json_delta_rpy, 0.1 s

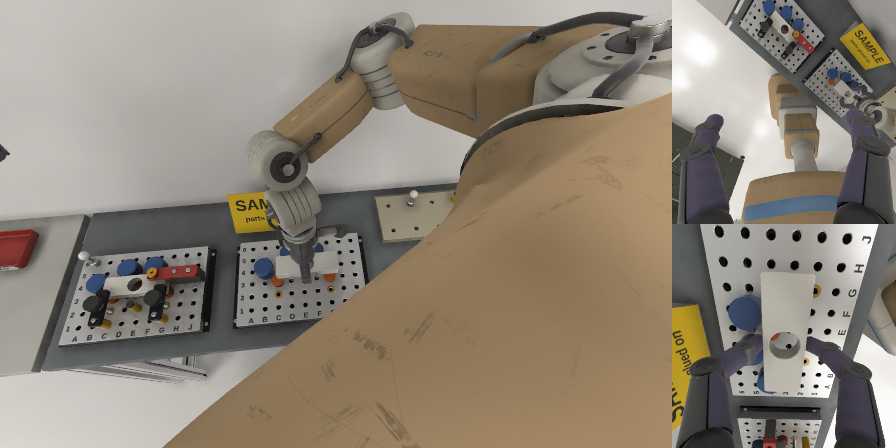R 280 -208 94, -1 0 -100, -73 68 1, 38, tips 0 -27 145, 0 27 146. L 403 77 527, 0 0 -100, 0 -100 0, 126, tips 0 75 146, 0 -74 147. Base. Head -49 60. Camera 61 -51 724, 33 -37 -87, -75 -66 0

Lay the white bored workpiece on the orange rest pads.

{"right": {"position": {"x": 1.8, "y": 1.1, "z": -3.9}, "rotation": {"roll": 0.0, "pitch": -0.2, "yaw": 0.0}, "grip": 0.19}, "left": {"position": {"x": -0.4, "y": -0.2, "z": 0.2}}}
